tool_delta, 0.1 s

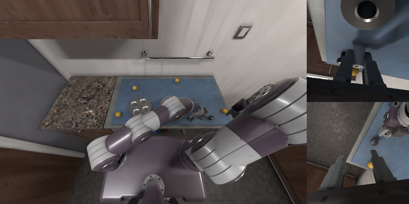R 438 518 230, 7 100 5, -59 0 81, 50. L 401 740 346, 63 76 12, -20 1 98, 23. Base. Head 0 57. Camera 1650, 0 84 54, 100 0 0

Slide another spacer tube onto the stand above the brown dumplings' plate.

R500500500 L493500491500500500478 B500500500 E501500
